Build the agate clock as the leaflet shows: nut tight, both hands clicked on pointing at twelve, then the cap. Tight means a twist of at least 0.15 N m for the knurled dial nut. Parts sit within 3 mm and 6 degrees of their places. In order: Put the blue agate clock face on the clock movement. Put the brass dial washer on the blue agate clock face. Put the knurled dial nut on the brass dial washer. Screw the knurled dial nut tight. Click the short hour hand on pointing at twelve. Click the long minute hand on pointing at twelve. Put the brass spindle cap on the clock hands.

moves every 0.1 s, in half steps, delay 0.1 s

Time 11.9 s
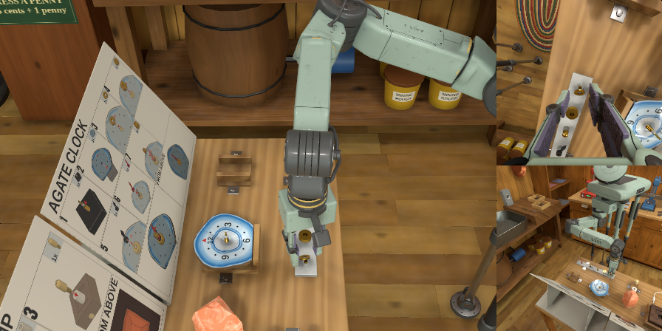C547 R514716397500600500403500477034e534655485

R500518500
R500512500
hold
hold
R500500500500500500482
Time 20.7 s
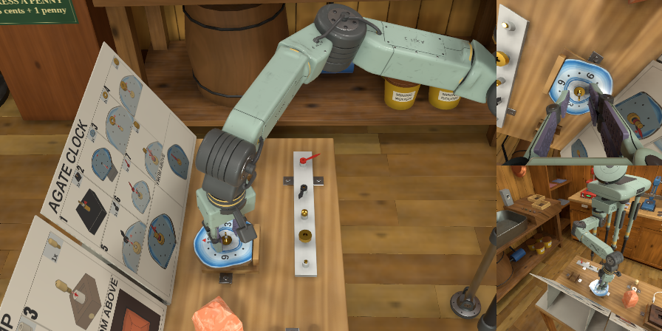C547 R478709404492598517412501453033e531654470

R584474508495458490500
R607490512493448487500
R613502512493442487500
R603512511491440487500
R580528508491440487500
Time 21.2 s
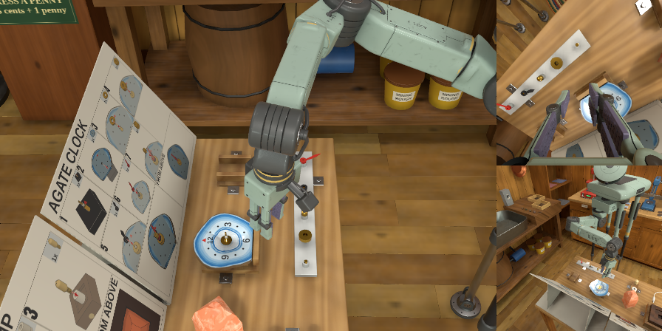C547 R501704407494599510437504423033e535651486

R556538506491442489500
R532532502493454491500
R514520501494468494500
R506510500496482496500
hold
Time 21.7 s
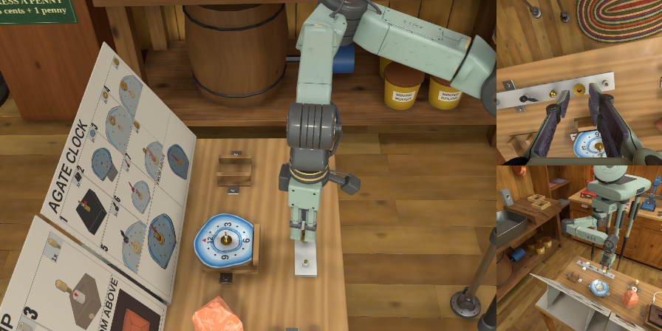C547 R514711408499600501478501402033e536659495

hold
hold
R498512500
R498522500
R500524500
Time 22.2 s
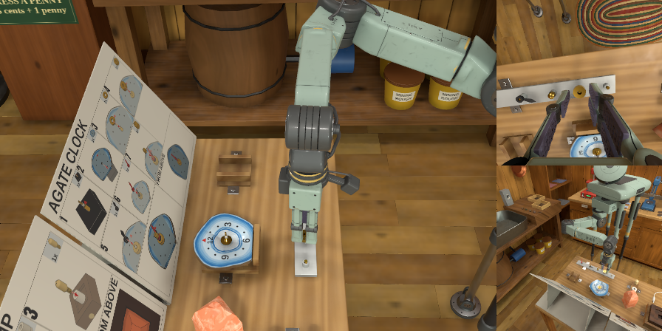C547 R514713408500600500481500402033e536661496

R500520500
R500514500
R500508500
R500504500
hold
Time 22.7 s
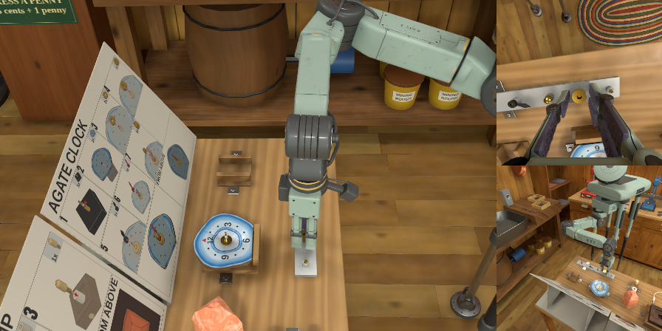C547 R514717408500600500481500402033e535663496

R500500500500500500487
hold
hold
hold
R500500500500500500495
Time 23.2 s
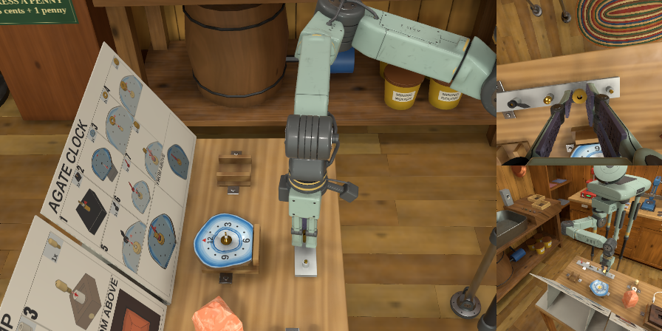C547 R514717408500600500481500402023e535663496

hold
hold
R500492500
R498480500500498500500
R492464499500490500500
R484452499500480500500
